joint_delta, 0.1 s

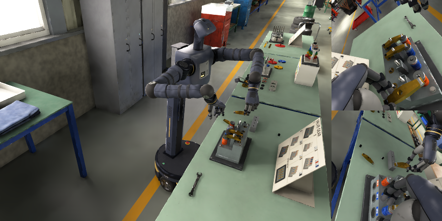R joints 69 85 -57 104 122 -82 -59, 420 -371 1089, 0 0 -100, 21 98 0, 26, tips 15 26 125, 24 68 125, 6 67 125, -10 41 66, -21 39 60. L joints 103 5 -103 80 98 -45 11, 533 -151 1056, -1 1 -100, -42 91 1, 12, tips 15 -32 124, 24 -59 126, 7 -58 125, -10 -43 56, -22 -42 51. Torso joints 727. Base. Camera 917 -1442 1823, -53 67 -53, 77 63 3

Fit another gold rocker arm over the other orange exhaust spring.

R500500500500501500500501t500500500i500500500m500500500r500500500l500500500 L441431586348580420251488t502482494i498511496m499508496r500500500l501500501 B500500500
